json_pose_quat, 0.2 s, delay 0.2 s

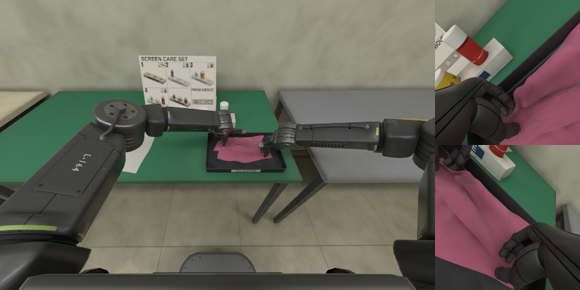R 535 -213 19, -12 1 -99, 99 0 -12, 14, tips 13 26 104, 20 52 105, 5 52 105, -8 34 56, -18 33 50. L 596 -31 22, -12 0 -99, -99 0 12, 18, tips 13 -26 105, 21 -58 106, 5 -56 106, -8 -34 55, -18 -33 50. Base. Head 0 49. Camera 131 -1 535, 66 0 -75, 0 -100 0
{"right": {"position": [0.535, -0.213, 0.019], "rotation": [0.043, -0.705, -0.706, 0.040], "gripper": 0.014, "thumb": [0.013, 0.026, 0.104], "index": [0.020, 0.052, 0.105], "middle": [0.005, 0.052, 0.105], "ring": [-0.008, 0.034, 0.056], "little": [-0.018, 0.033, 0.050]}, "left": {"position": [0.596, -0.031, 0.022], "rotation": [0.043, 0.707, -0.704, -0.042], "gripper": 0.018, "thumb": [0.013, -0.026, 0.105], "index": [0.021, -0.058, 0.106], "middle": [0.005, -0.056, 0.106], "ring": [-0.008, -0.034, 0.055], "little": [-0.018, -0.033, 0.050]}, "base": [0.000, 0.000, 0.000], "head": [0.000, 0.849]}

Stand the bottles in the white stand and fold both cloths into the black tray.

{"right": {"position": [0.535, -0.213, 0.018], "rotation": [0.044, -0.705, -0.706, 0.040], "thumb": [0.013, 0.026, 0.105], "index": [0.020, 0.053, 0.105], "middle": [0.004, 0.054, 0.105]}, "left": {"position": [0.568, -0.027, 0.035], "rotation": [0.044, 0.707, -0.704, -0.043], "gripper": 0.016, "index": [0.020, -0.053, 0.105], "middle": [0.005, -0.054, 0.106], "little": [-0.017, -0.033, 0.050]}}
